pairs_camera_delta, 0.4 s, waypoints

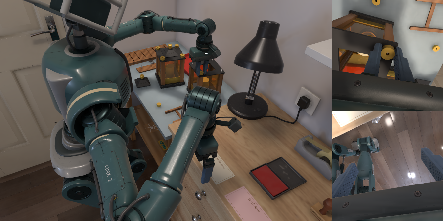R 83 138 693, 0 75 66, 30 63 -72, 110. L 159 -175 1149, 0 75 67, -95 21 -24, 22. Base. Camera 1597, 0 -75 -67

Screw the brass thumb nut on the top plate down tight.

R: position x=+0 y=+0 z=+0 | L: position x=+0 y=-1 z=-1 rotation rx=+0.0 ry=+42.6 rz=+38.1 grip=-6
